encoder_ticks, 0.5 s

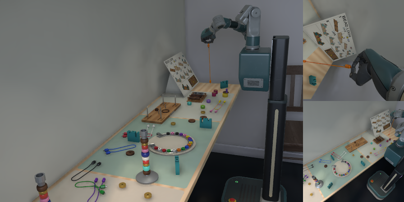R joints -15 111 55 132 75 -110 33, 373 -351 379, -5 -67 -74, 100 -9 1, 0, tips 17 39 107, 19 50 108, 7 46 62, -10 44 55, -23 42 51. Torso joints 624. Base. Camera -75 1811 699, 37 -87 -32, -93 -37 -6
1882,3310,2670,3549,2907,797,2425,0,17,39,107,19,50,108,7,46,62,-10,44,55,-23,42,51,624,0,0,2048

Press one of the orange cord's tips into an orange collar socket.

1881,3309,2670,3549,2906,798,2424,0,19,52,99,22,37,98,7,46,62,-10,44,55,-22,42,51,624,0,0,2048
